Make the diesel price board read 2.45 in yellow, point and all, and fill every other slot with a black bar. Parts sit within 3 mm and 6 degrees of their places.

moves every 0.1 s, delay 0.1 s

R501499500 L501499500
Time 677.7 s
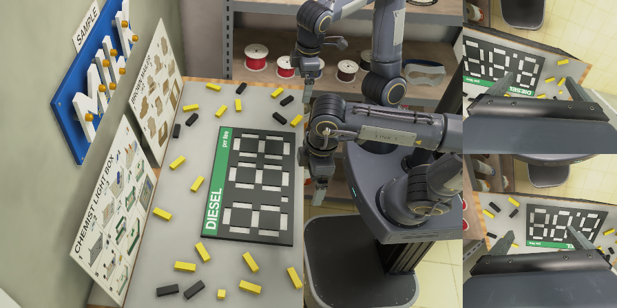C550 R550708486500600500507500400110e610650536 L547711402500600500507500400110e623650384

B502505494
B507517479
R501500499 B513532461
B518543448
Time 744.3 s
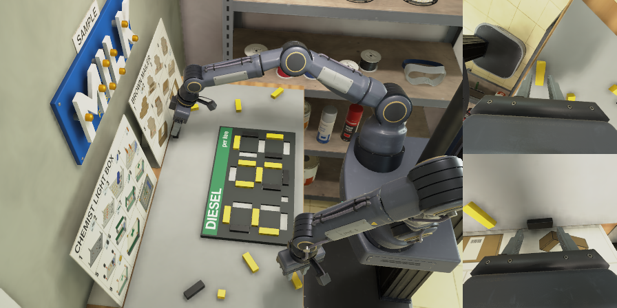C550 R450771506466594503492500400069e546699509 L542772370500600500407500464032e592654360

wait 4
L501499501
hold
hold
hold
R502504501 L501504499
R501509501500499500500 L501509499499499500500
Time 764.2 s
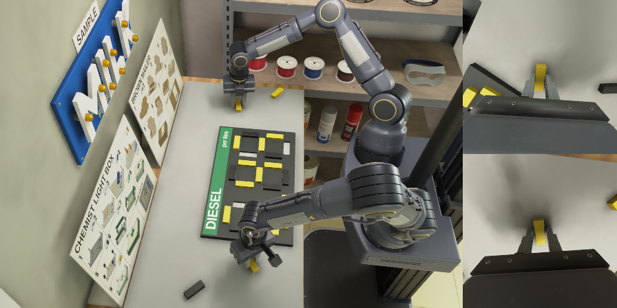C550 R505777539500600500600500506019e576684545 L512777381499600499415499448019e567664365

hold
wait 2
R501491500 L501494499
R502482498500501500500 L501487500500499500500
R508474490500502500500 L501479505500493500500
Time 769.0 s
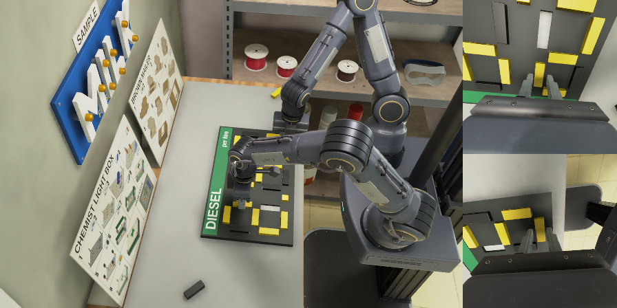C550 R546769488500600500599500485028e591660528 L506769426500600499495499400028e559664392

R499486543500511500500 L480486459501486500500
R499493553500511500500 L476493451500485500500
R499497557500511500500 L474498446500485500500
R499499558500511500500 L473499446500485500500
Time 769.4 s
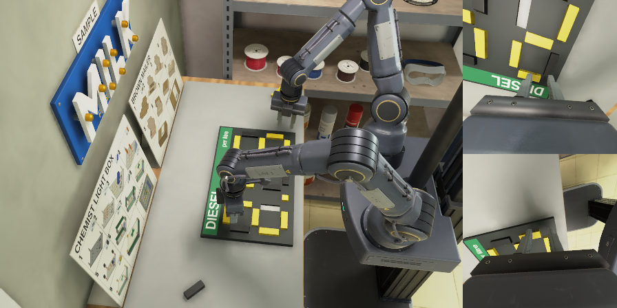C550 R545766508500600500595500469032e602658531 L497766407500600500516500401032e559664384

R499500557500511500500 L474500447500485500500
R500500559501511500500 L474500446500485501500
R500499558501510500500e507505512 L474500447500485501500
R500500557500511500500 L474500446500485500500
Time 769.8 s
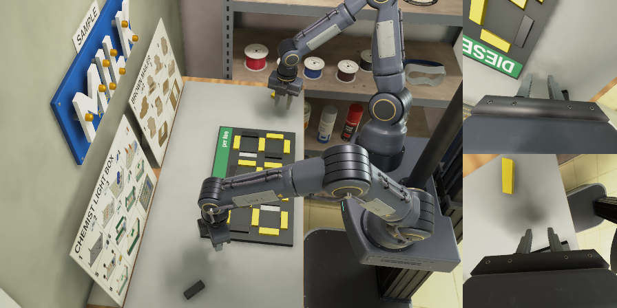C550 R544765535500600500589500454032e606659535 L484766382500600500539500408032e554669378

R499502555500511500500 L475502448500485500500
R499504550501511500500 L477503453500486501500
R500508541501511500500 L482508461500486501500
R500512530500510500500 L487512472500486500500
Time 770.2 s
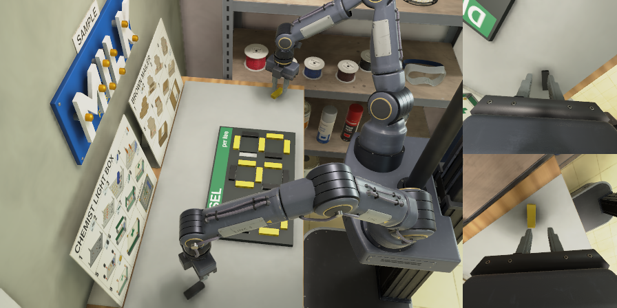C550 R544768554500600500580499440032e606662540 L476768364500600500557500418032e548678372

R501513516500507500500 L493513485500490500500
R501511506501504501500 L497511494499494501500
R501506500 L500506499
hold
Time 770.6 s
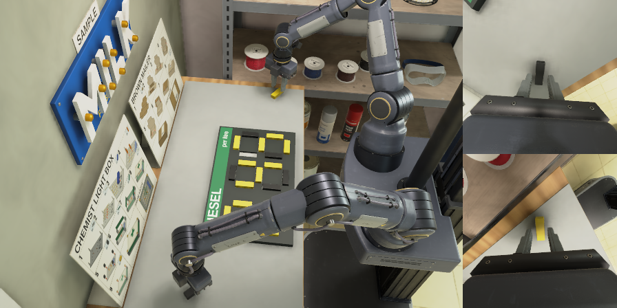C550 R543772557500600500577500436032e604665542 L474772361500600500563500423032e545681371

R500499499500500500500 L501500500500500500500
hold
hold
R501504498500501500500 L501504500
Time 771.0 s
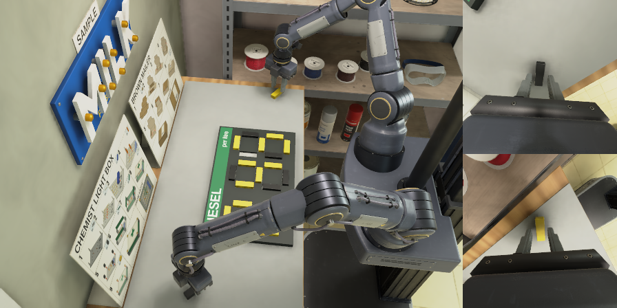C550 R543772557500600500577500436032e603665542 L474772362500600500563500423032e545682371

R500509497 L501508500501501500500
R500511497500501500500 L500510500
R500509498 L500508500
R501506500 L501506501
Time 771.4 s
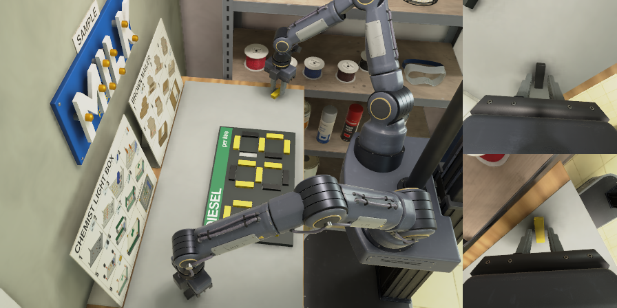C550 R543776556500600500576500435032e601666543 L474776362500600501563500422032e544683371

R501504501 L502503500
L501501500
hold
R501499499500500500478 L501500500500500500478
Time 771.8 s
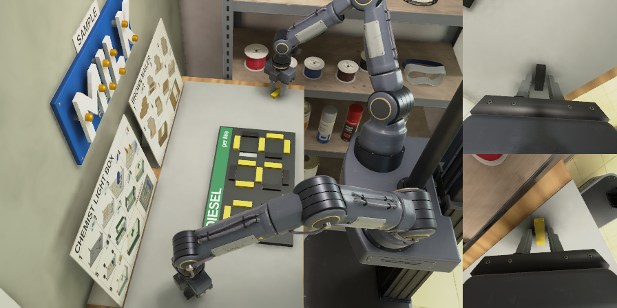C550 R543777556500600500576500435032e601667544 L474777362500600501563500422032e544684371

hold
hold
hold
hold
hold
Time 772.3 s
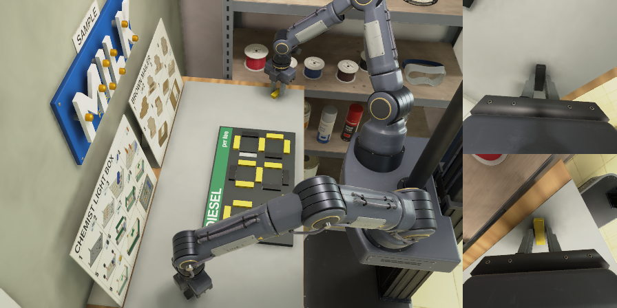C550 R543777556500600500576500435019e601667544 L474777362500600501563500422019e544684371

hold
hold
R501491500500502500500 L501490500500502500500
R500482498500505500500 L502481501500504500500
R496473488500509500500 L509473509500507501500
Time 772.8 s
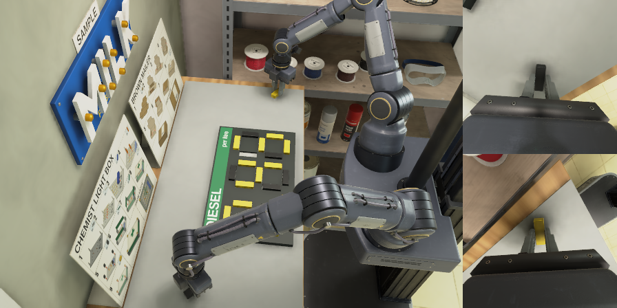C550 R543774556500600500574500432019e602665542 L474774362500600501561500420019e545682371

R492472476500513500500 L518473519500510500500
R486479462500515500500 L528479531500513500500
R481488451500516500500 L536488540500514500500
R479495445500516500500 L540495544500513500500
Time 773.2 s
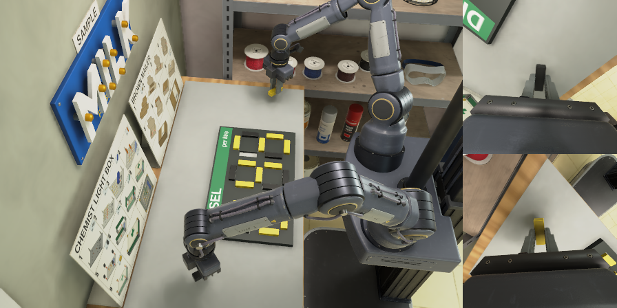C550 R536765539500600500556500417019e601661537 L486765376499600500544501410019e554670374

R479498445499516500500 L540498545500512499500
R479499445499517500500 L540499544500513499500
R478499444500517500500 L541500545500513499500
R479499445500516501500 L540499544500513500500
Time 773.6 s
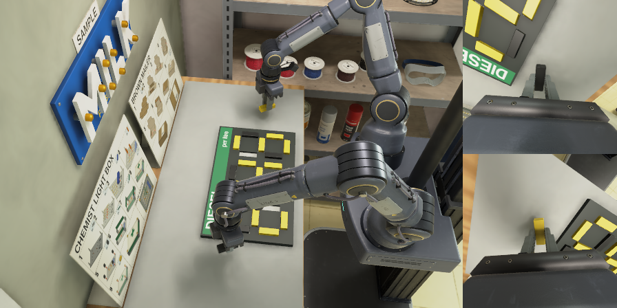C550 R528765519501600500538500408019e592662531 L500765392500600500530500404019e563662378

R479500444500516501500e472506485 L541499545500513500500
R479500446499516500500 L540499544500513500500
R479500445499516500500 L540500544501513499500
R480501447500517500500 L538501543501513499500
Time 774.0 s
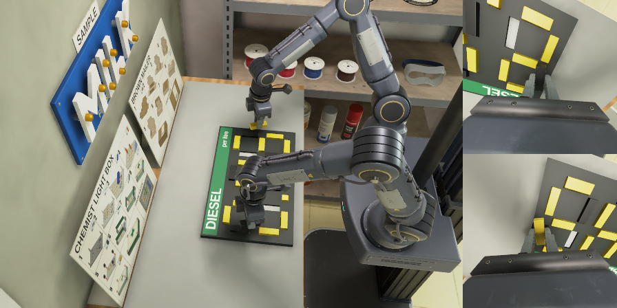C550 R520765496501600500517500401019e580664523 L516765411500600500511500401019e570657382

R482503451500517501500 L535504539500513499500
R485508462500516501500 L528509531500513500500
R490513472500515501500 L521514523500512500500
R495515485500511500500 L512514513501508500500
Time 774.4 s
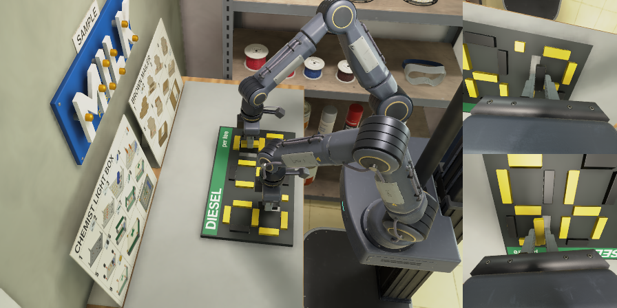C550 R513769480500600500494500400019e570667513 L528769424500600500493500400019e571656387

R499512494 L505512505501505500500
R500506500
L501502499500500500500
hold
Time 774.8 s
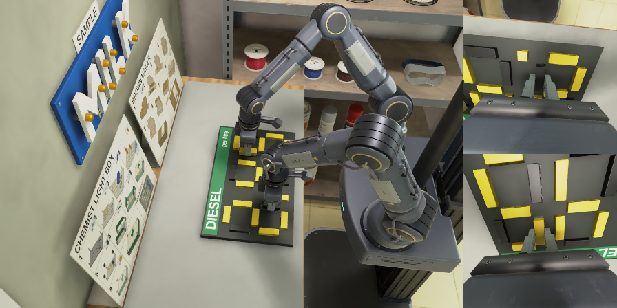C550 R513772479500600500489500401019e568669512 L529772425500600501489501401019e569657389

hold
R502501500500501500500 L500500500
R502503500 L500501500
R502504500 L500503500
R501504500 L501504500
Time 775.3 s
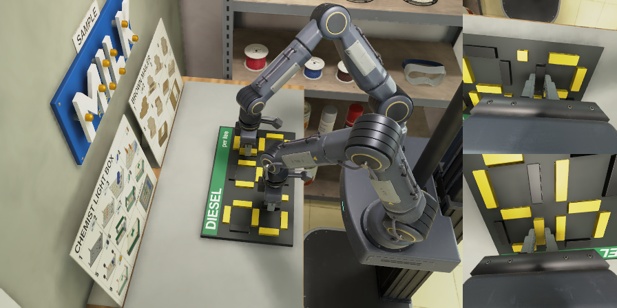C550 R513773479500600500488500401019e568669512 L529773425500600500489501401019e568657389

R501505500 L501505500
R501506500 L501506500
R501508500 L501508500
R501510500500500500500 L501510500
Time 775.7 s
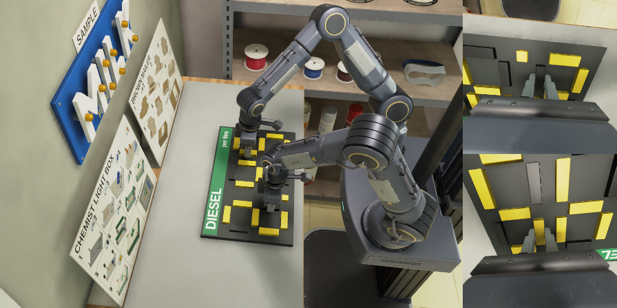C550 R513775479500600500488500401019e567670512 L529775426500600500489500401019e567658390

hold
hold
hold
R501504500500500500510 L501504500500500500510
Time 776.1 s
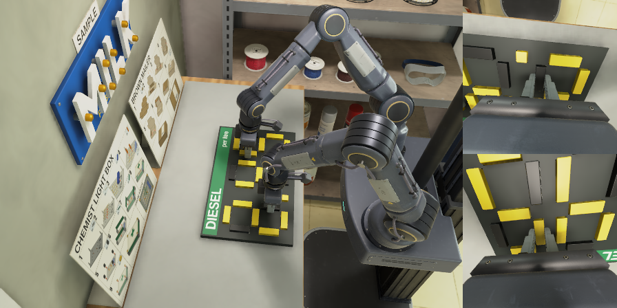C550 R513775478500600500488500401019e566670511 L529775426500600500489500401019e567658390

R501500500500500500509 L501501500500500500509
R501499500 L501500500
hold
L501499500
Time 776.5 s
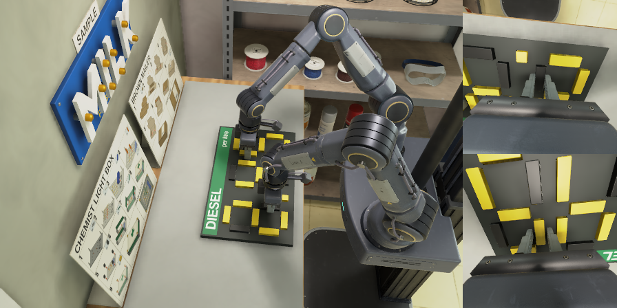C550 R513775479500600500488500401028e567670511 L529775426500600500489501401028e567658390

R501496499 L501497500
R501490499 L501490500
R502482501500500500540 L501483498500500500540
R506472508500500500540 L500474492500500500540
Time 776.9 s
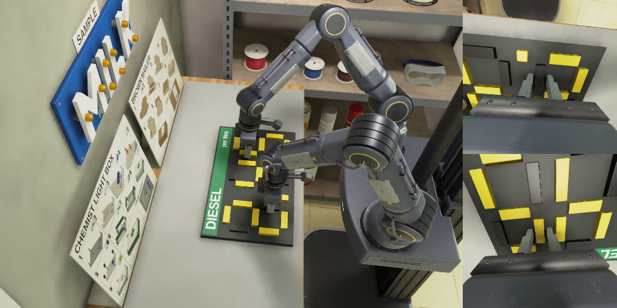C550 R513770479500600500488500401028e568668512 L529770425500600500489500401028e569657389

R510466517500500500540 L498468484500500500540
R517469529500500500540 L496469470500500500540
R522475540500500500540 L493473458500500500540
R526480546500500500540 L491479452500500500540
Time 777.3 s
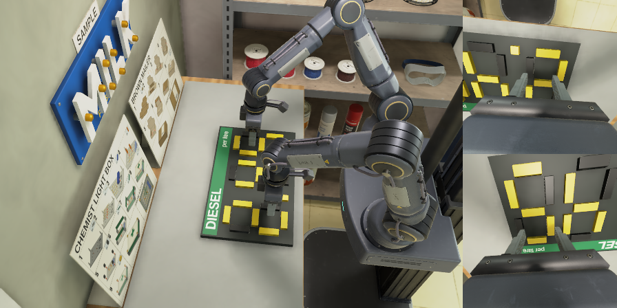C550 R520758492500600500488500401082e581661518 L526758412500600501489501401072e578653379

R527484549500500500535 L491483449499500500540
R527486548 L492486450499500500531
R525487545 L492487452
R523488541 L492488456
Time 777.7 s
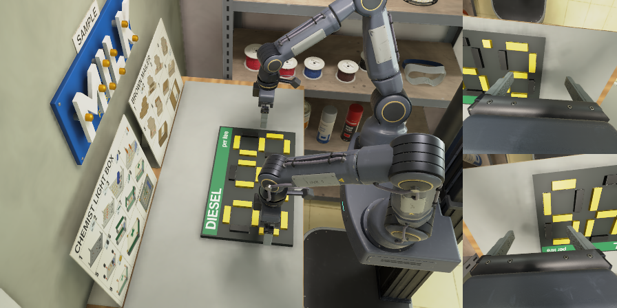C550 R529753509499600500488500401110e596656525 L523753394500600500489500401110e585652371

R521490538 L493489460
R517491531 L494491468
R513493522 L497494477
R507497510 L499497488
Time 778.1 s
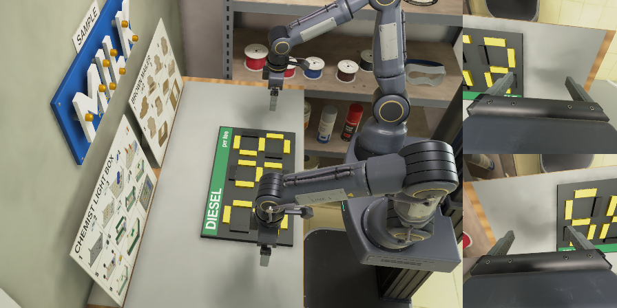C550 R536749522500600500489500401110e605654526 L521750380500600500489500401110e588652368

R503499504
hold
hold
hold
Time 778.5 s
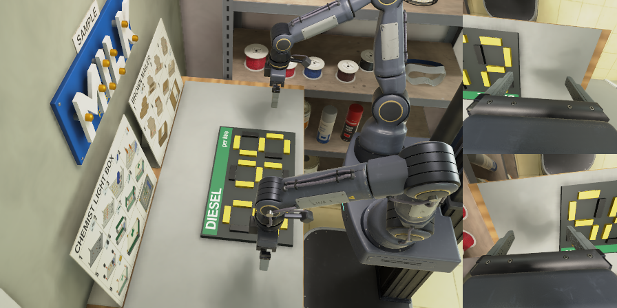C550 R536749523500600500488500401110e606654526 L520749379500600500489500401110e588652368

hold
hold
hold
hold
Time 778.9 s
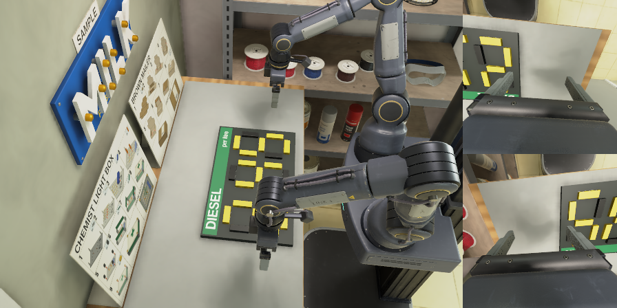C550 R536749523500600500488500401110e606654526 L520749379500600500489500401110e588652368

hold
hold
hold
hold
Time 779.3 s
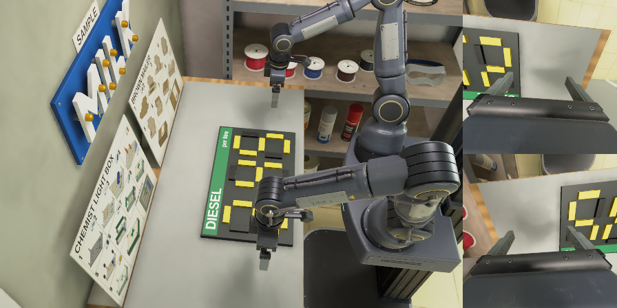C550 R536749523500600500488500401110e606654526 L520749379500600500489500401110e588652368

done
